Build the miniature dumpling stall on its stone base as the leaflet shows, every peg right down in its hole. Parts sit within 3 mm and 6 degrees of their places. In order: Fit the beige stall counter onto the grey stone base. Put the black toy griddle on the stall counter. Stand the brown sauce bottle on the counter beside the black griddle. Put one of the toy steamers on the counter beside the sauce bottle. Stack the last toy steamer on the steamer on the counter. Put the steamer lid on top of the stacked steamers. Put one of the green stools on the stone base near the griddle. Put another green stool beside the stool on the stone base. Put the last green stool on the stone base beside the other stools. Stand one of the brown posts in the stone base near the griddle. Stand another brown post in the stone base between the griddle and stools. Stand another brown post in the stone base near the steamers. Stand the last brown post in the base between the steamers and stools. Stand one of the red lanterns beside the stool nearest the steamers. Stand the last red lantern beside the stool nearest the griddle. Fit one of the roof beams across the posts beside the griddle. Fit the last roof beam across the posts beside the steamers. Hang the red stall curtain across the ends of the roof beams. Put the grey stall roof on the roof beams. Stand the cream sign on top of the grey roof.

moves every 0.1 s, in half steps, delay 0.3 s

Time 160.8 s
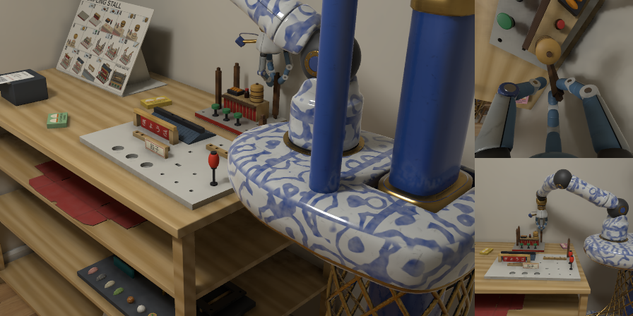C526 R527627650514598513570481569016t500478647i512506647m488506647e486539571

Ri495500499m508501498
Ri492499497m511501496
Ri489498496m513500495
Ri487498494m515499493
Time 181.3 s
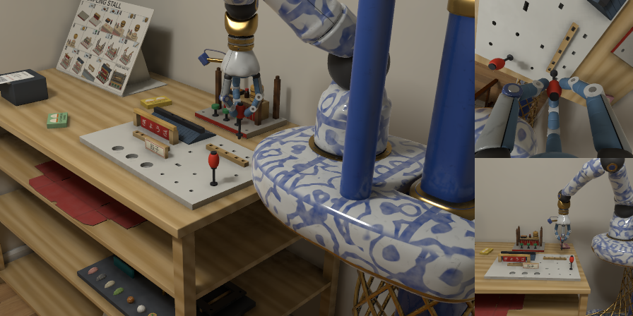C526 R501624584500600500575500566020t500483646i516509647m484509647e488520518

R511522600
R512526599
R511526591
R509528577
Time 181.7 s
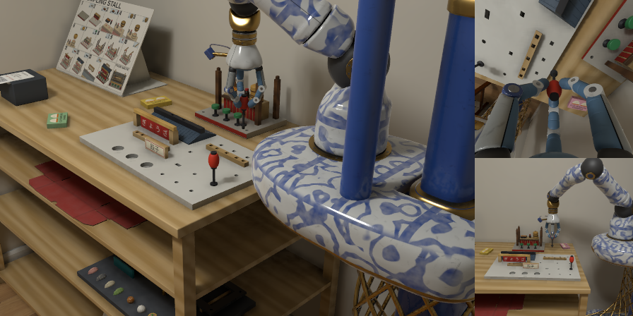C526 R504627606501600500575499566020t500483646i516509647m484509647e486529538

R506528557
R503526533
R500522513e496520512
R500512504
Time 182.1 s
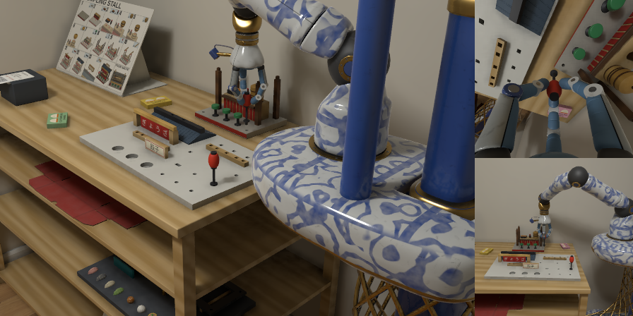C526 R506632623501600500575499566020t500483646i516509647m484509647e488536551

R499504502502498501500
R500500500
hold
hold
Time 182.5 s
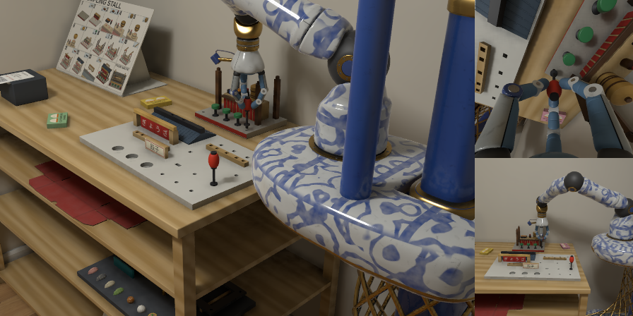C526 R506637628501600501575499566020t500483646i516509647m484509647e488541555

hold
R498500499
R498502499501500498500
R498504499
R500506500
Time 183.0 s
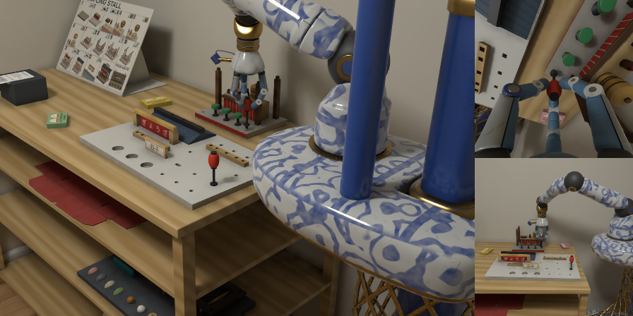C526 R506637628500600501575499567020t500483646i516509647m484509647e488541555

R500510500
R500512500
R500510500
R500510500
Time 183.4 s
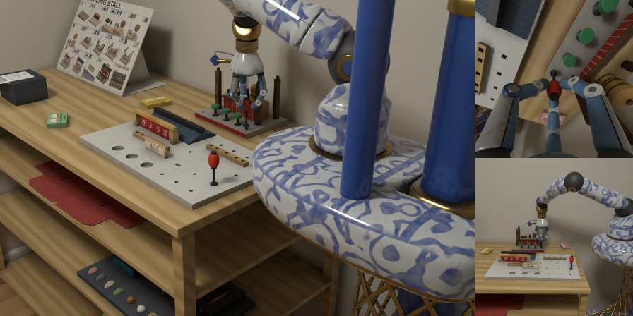C526 R506638628501600501575498567020t500483646i516509647m484509647e488542555

R500508500
hold
hold
Rt500500501i499500500m501500500
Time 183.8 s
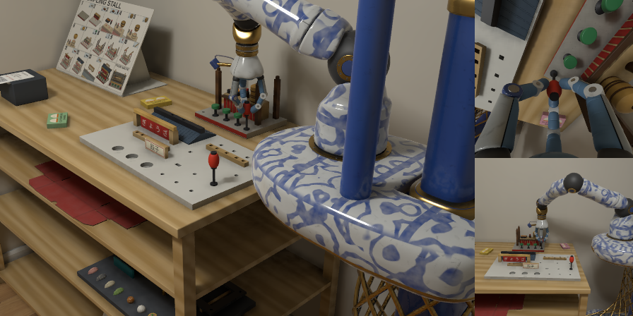C526 R506640628501600502575498567020t500483646i516509647m484509647e488542556

R500500500t500500501i500499500
Rt500500499i501500500m500500499
R500498500t500500499i501500500m499500500
R500494500t500498499i501501500m499501500
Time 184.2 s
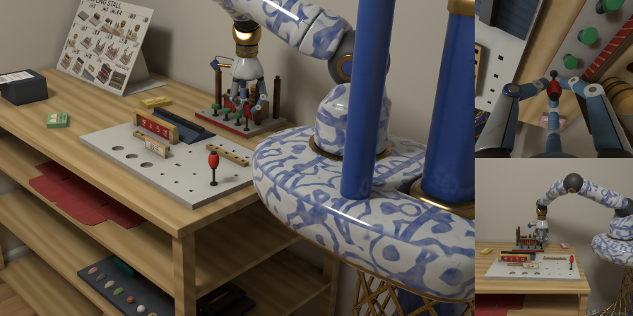C526 R506641628501600502575498567021t500482647i516510647m483509647e488543556

R501488498t500497500i502501500m498501500
R500474496t500494500i504503500m495503500
R497458492
R494442477m497502500
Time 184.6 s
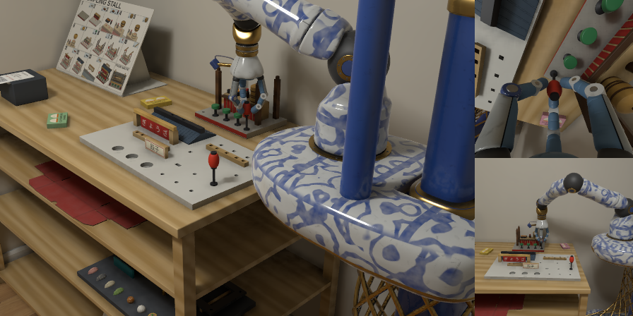C526 R506640628501600501575498567025t500480646i518510647m482510647e488542555

R489434456e494456447
R483442433t500499500e490456429
R478458416e491456418
R476474408e493460415
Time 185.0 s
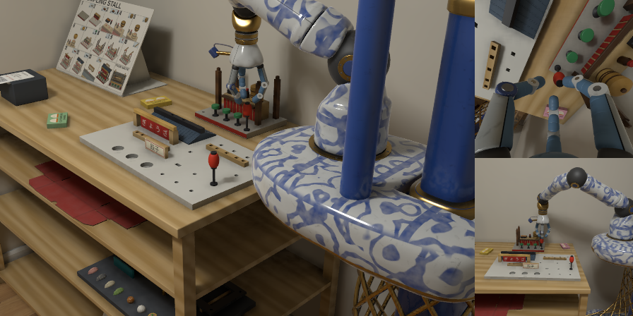C526 R504628622501600502575498567034t500475647i521513647m478513647e488534548

R474486403e495466414
R475496401497502501500e498472413
R475504401
R475508401
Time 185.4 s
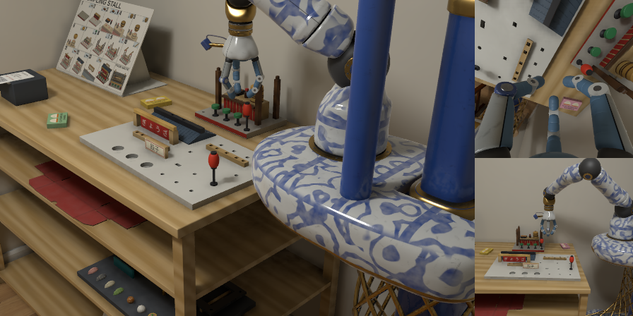C526 R500622606500600502575498567035t500474647i522513647m478513647e487526534

R475510401
R474512403e510490417
R476514404e511496418
R476516404e519496420
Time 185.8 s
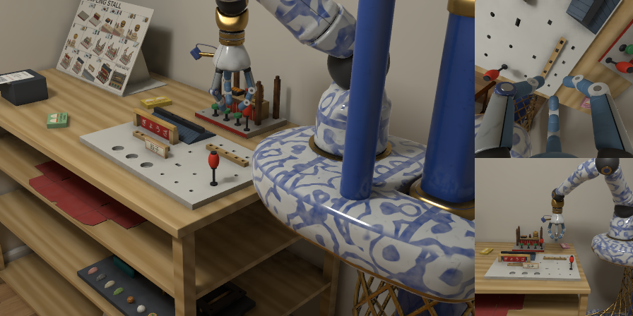C526 R494622584500600502575499566035t500474647i522513647m478513647e488520514

R477518407e523496426
R477522414e521502434
R480526426e514506447
R487528452e504508471
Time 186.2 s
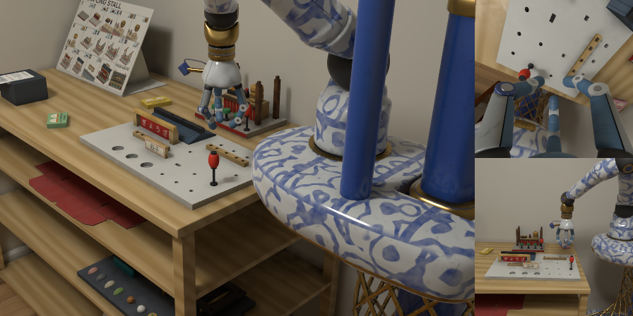C526 R489626563500600502575499566035t500474647i522513647m478513647e491518496

R493524478e495508493
R498514495e495506502
R501504498e498500504
R500500500499500502500e501498503
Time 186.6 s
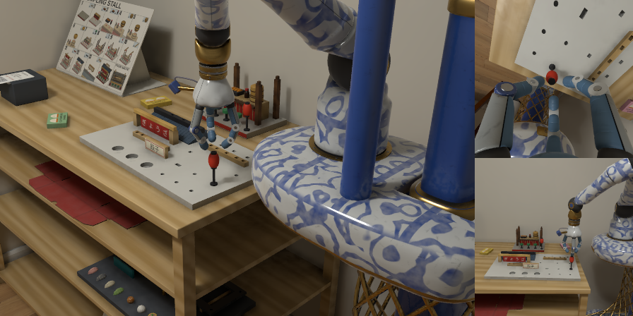C526 R486631549500600502575499566035t500474647i522513647m478513647e494519484

hold
R500500500
R502508501
R502516501
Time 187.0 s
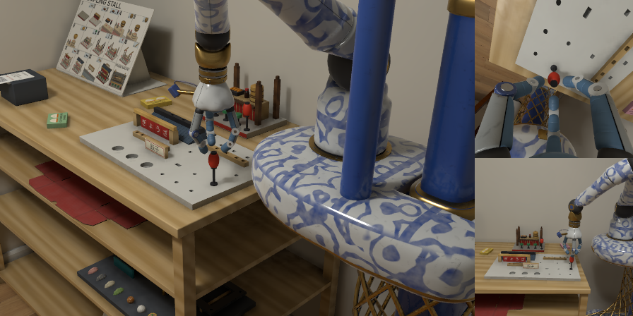C526 R485633549500600501575500566035t500474647i522513647m478513647e494520484

R500526500
R500532500499500502500
R500530500
R500520500
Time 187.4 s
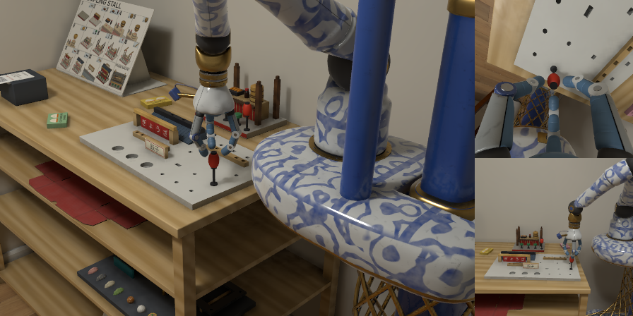C526 R486636549500600501575500566035t500474647i522513647m478513647e492522486

R500510500
hold
hold
hold
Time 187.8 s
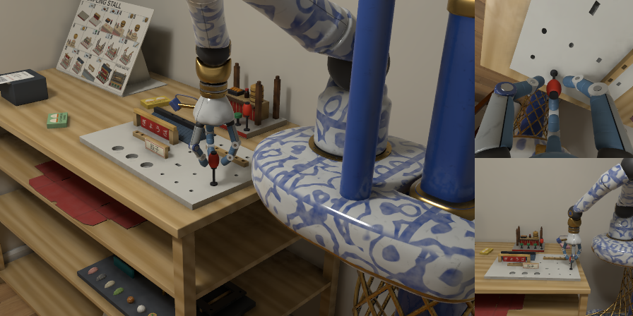C526 R486641549499600501575500566035t500474647i522513647m478513647e489524488

Rt500508500i493496499m507496500
hold
Rt500507500
hold
Rt500503500i497498500m504498499
Rt500504499i496497500m506497498
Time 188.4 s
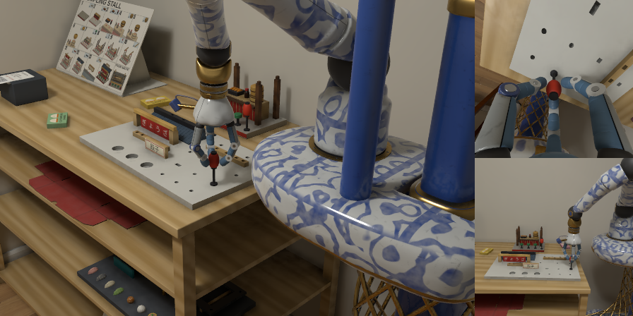C526 R486641549499600501575500566024t500480647i517510647m482510647e489524488

Rt500505498i495496499m508496497
Rt500506498i494495498m509495497
Rt500507497i493495496m509494496
Rt500507496i491495495m509494495
hold
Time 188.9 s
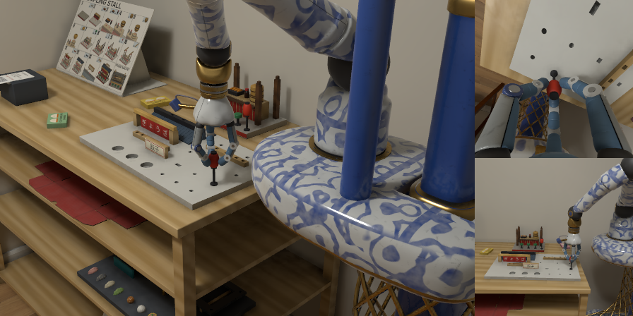C526 R486641549499600501575500566021t500482647i516509648m484510647e489524488

hold
R500492500
R500482500
R500472500e513488489
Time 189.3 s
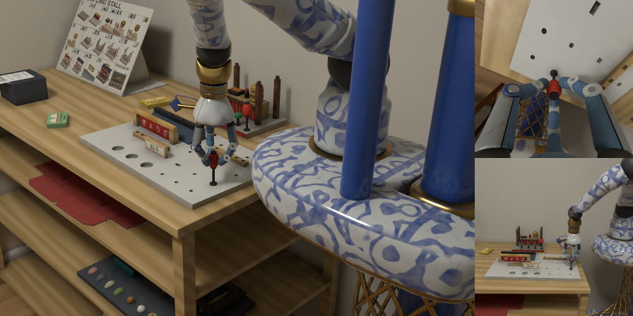C526 R486641549499600501575500566020t500482646i516508647m485509647e489524488

R500468500e516488486
R500470500
R500476500
R500486500
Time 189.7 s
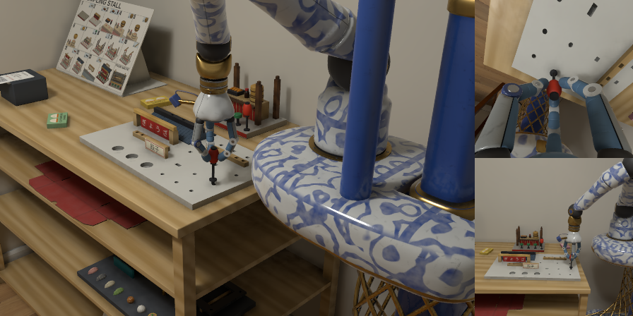C526 R485637549499600500575501566020t500482646i516508647m485509647e491522487

hold
hold
hold
B506499500
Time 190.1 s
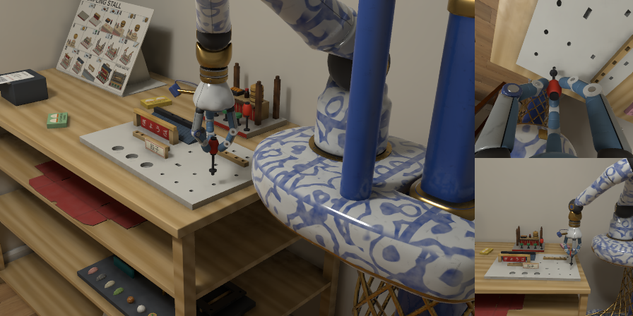C526 R485632549499600501575501566020t500482646i516508647m485509647e494519485

B517497500
R498500504 B527495500
B531494500
B530494500
B525495500
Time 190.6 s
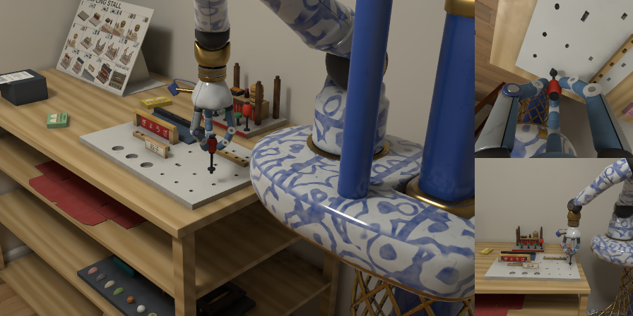C526 R484632551499600501575500566020t500482646i516508647m485509647e492519488

B516497500
hold
hold
hold
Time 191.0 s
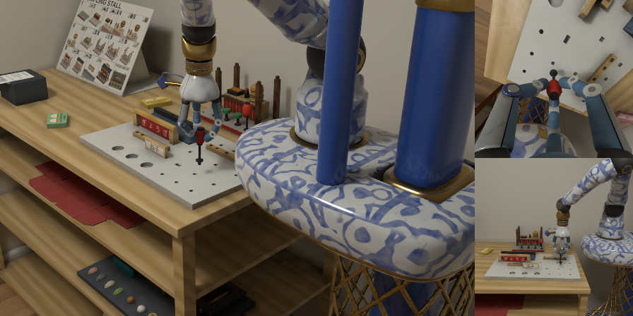C526 R476632563499600500575501566020t500482646i516508647m485509647e484519499

hold
hold
hold
hold
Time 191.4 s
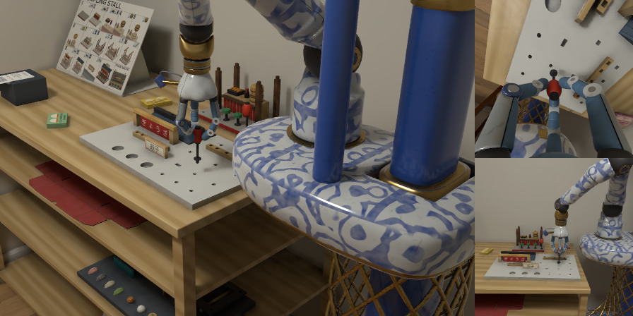C526 R476632564499600500575501566020t500482646i516508647m485509647e484519500

hold
R500490500
R500478500
R502466505
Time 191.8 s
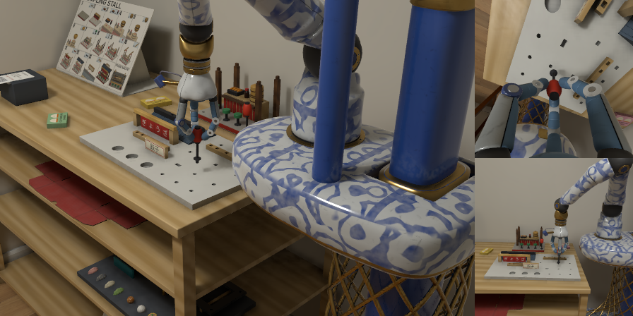C526 R476632564499600501575501566020t500482646i516508647m485509647e484519500

R501460516
R500464547
R499474579
R498484598e461514574
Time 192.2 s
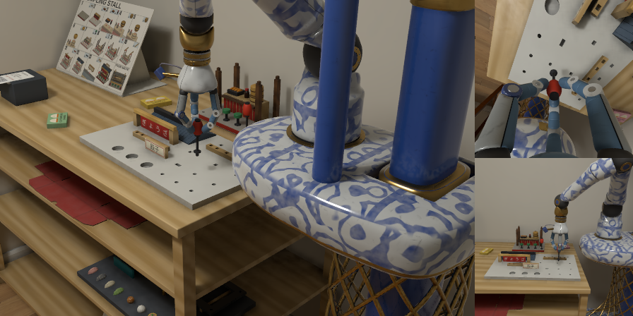C526 R476627564498600501575501566019t500482646i516508647m485509647e487517499

R499492606e457522582
R501498606
R501502606
R499504606
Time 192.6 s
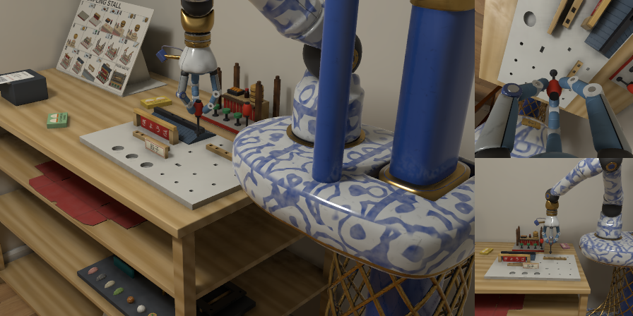C526 R475622582499600500575501566019t500482646i516508647m485509647e483517510

R499506606
R499508606503500499500e484540586
R499510606e487546586
R499512606e497544589
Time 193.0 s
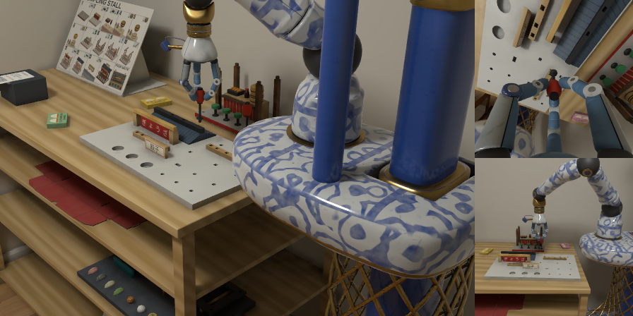C526 R475622608499600500575501566019t500482646i516508647m485509647e475525535

R499512606e506544589
R499514606e512548590
R498518603e517552588
R498522603
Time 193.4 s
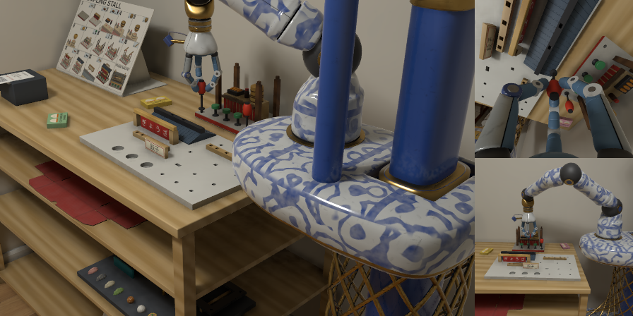C526 R475625629501600500575500566019t500482646i516508647m485509647e473532550

R498528598
R499532580
R497534557
R496530534
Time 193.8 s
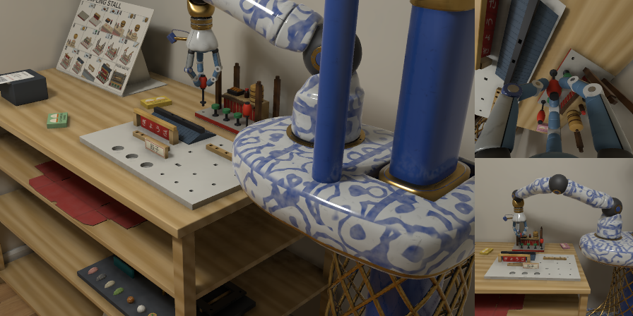C526 R475630654501600500575500566019t500482646i516508647m485509647e479548575

R497524514
R496514503
hold
hold
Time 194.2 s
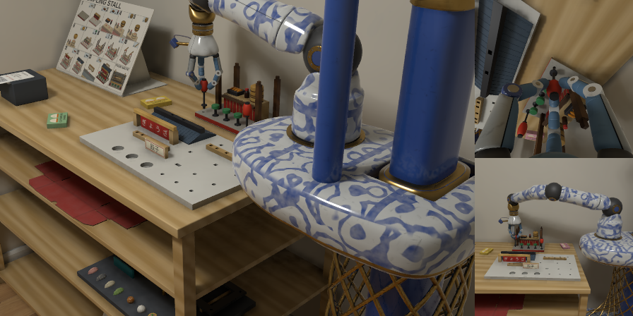C526 R475636662500600500575500566019t500482646i516508647m485509647e484555583

hold
R500500500501498498500
R498500499502498496500
R498504499
R498508499
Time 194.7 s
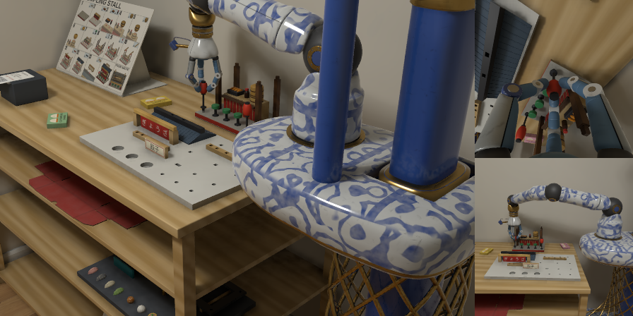C526 R475637663500600501575500566019t500482646i516508647m485509647e483556583

R499510502
R500512500
R500512500
R500510500
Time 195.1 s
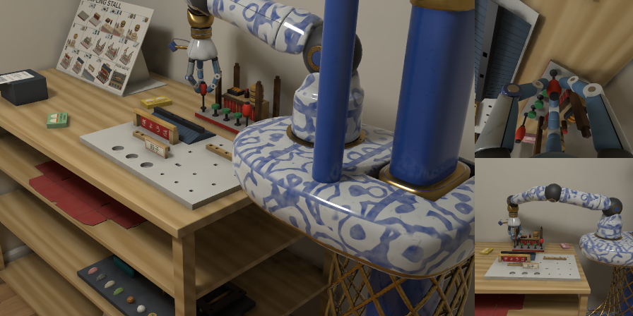C526 R474638663501600501575498567019t500482646i516508647m485509647e483556583

R500506500
hold
Rt500501501i498501500m500499500
Ri497501499
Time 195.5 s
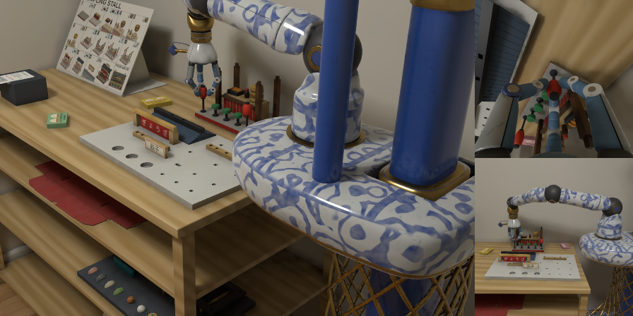C526 R474641663501600501575498567019t500482646i516508647m485509647e483558583

hold
R500500500t500501499i499499499
R500498500t500500499i501499500m501500500
Rt500499499i502499500m500501500
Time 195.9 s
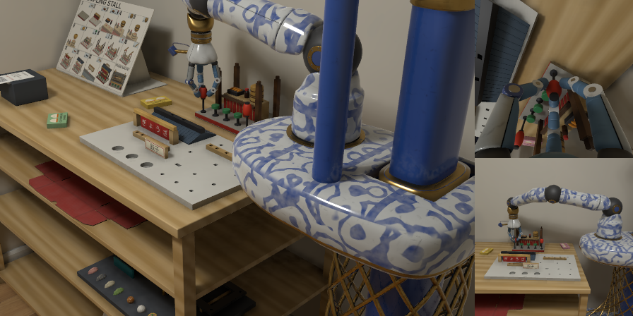C526 R474641663501600501575498567021t500482648i516510647m483509647e483558583

Rt500498499i502500500m499501499
R500494500t500498500i502501500
R500488500t500496500i504503500m496502500
R501474498t500494500i505504500m494503500
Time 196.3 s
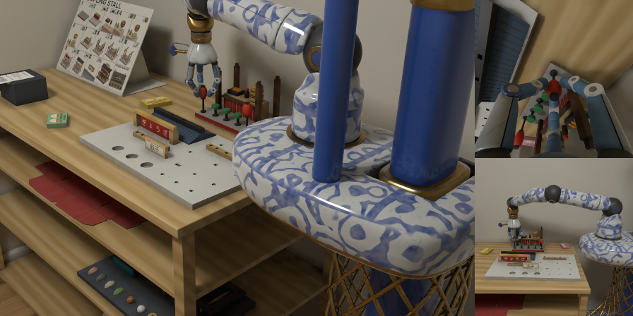C526 R474641663501600501575498567023t500481647i518509647m483510647e483558583

R502460496
R506442480e489464474
R509428462
R516440436
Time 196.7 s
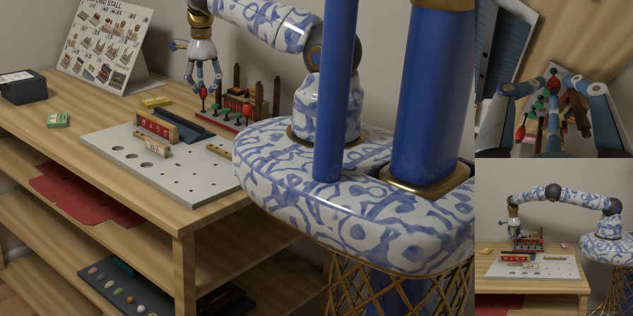C526 R474637662501600502575498567033t500475647i522512647m479512647e483556583

R522466415
R524494402e471450417
R525514400e476462422
R525524400i500500499e482468427
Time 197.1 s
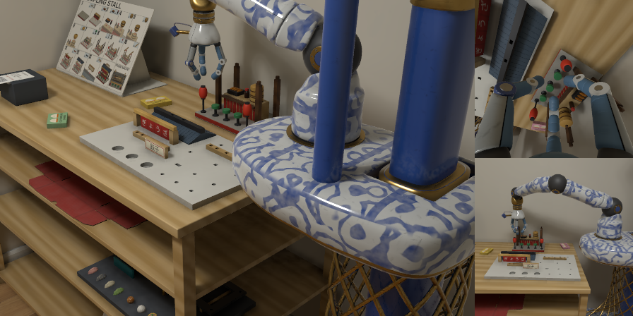C526 R478624649500600502575498567037t500474647i523513647m477513647e478541569

R525528400498500499500e489470431
R524530402e493472435
R526532403e496474439
R527532401e498476443
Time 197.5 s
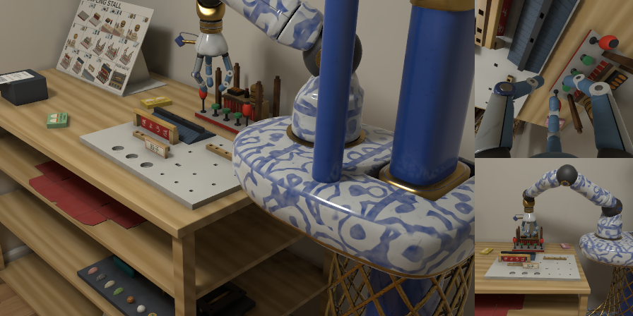C526 R483628628500600503575498567037t500474647i523513646m477513647e474532552

R525530400e504476445
R523534404497500501500e504482453
R523540408
R522548419
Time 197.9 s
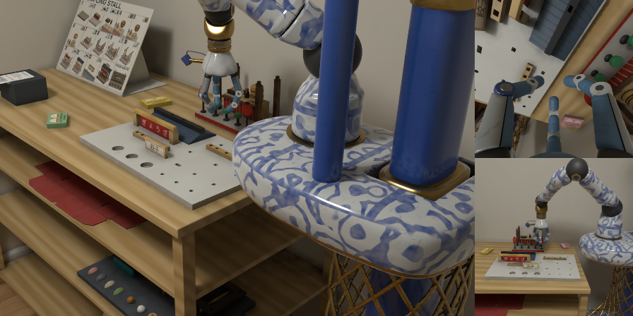C526 R489635606500600502575498566037t500474647i523513646m477513647e475526539

R519556433
R511550458
R504538484e485524508
R502522496
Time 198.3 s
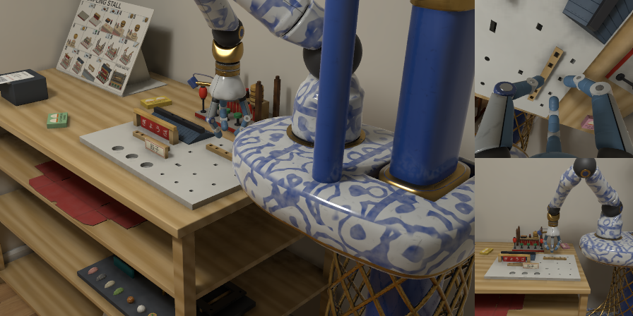C526 R494645589500600502575499566037t500474647i523513646m477513647e475525533

hold
hold
R498504499
R496510500497502501500
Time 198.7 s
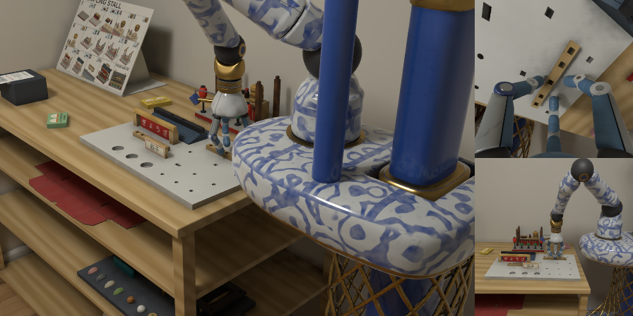C526 R495651586501600501575499566037t500474647i523513646m477513647e473528534

R496514500
R499514502
hold
hold
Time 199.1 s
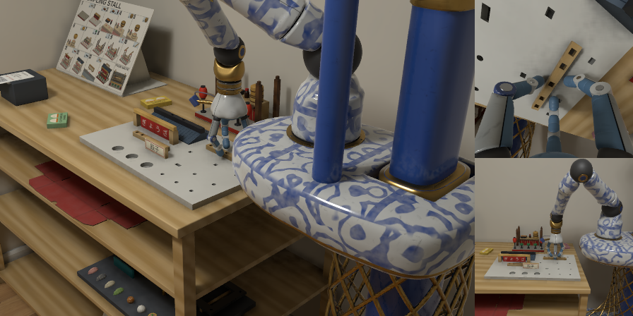C526 R494652586500600500575500566037t500474647i523513646m477513647e472529535

hold
Rt500509500i493496500m506496500
hold
hold
Rt500503500
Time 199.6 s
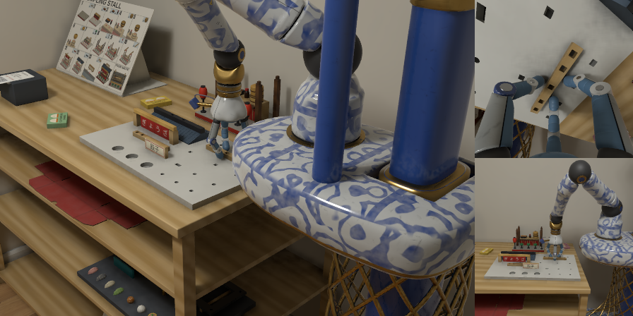C526 R494654586500600500575500566037t500474647i523513646m477513647e471530537

Rt500505499i498498500m504498499
Rt500506499i497498500m505497499
Rt500508498i497497500m505496499
Rt500508497i497496499m504495499
Rt500508496i498495498m502494498
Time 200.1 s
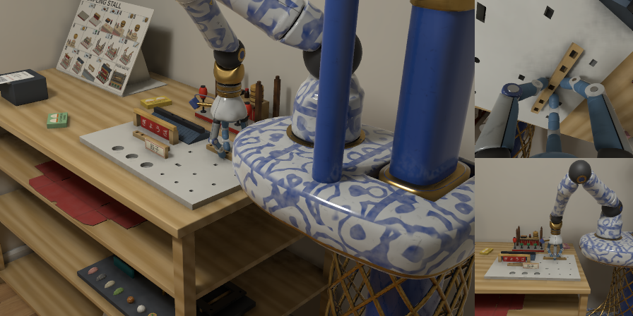C526 R494654586500600500575500566022t500482647i517510647m483511647e471530537

Rt500508495i499494497m501494497
hold
hold
R500490500
R500480500
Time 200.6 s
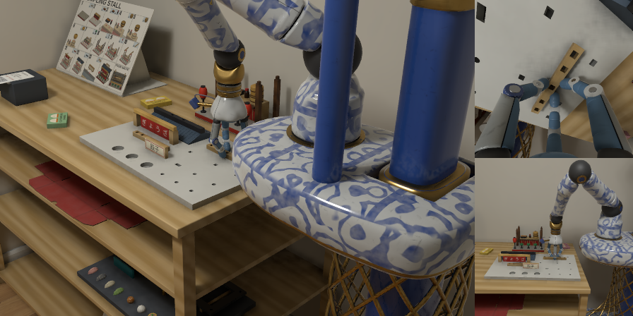C526 R494654586500600500575500566020t500483647i516510647m485510647e471530537

R500466500
R499452506500498500500
R499436524500492500500e521468482
R500426543500484500500
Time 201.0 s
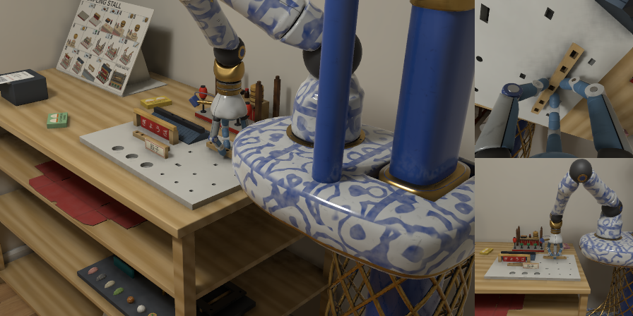C526 R494651586500600500575500566020t500482646i516510646m485510646e472529536

R499434554501476498500
R498448560501468498500
R500460561498464499500
R500466561498464499500
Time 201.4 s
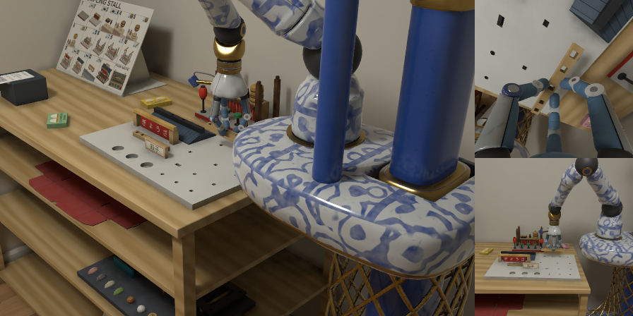C526 R494638591499600500571500570020t500482646i516510646m485510646e478521533

R500470561500466500500
R498472560500466500500
R500476561500464500500e505506539
R499478563502464501500
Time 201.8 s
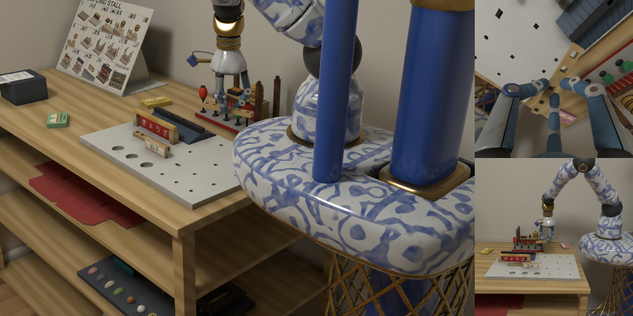C526 R493629604500600500551500586020t500482646i516510646m485510646e481519539

R499478563502466501500
R501478564500466500500
R499480563500464500500
R498482564502464501500
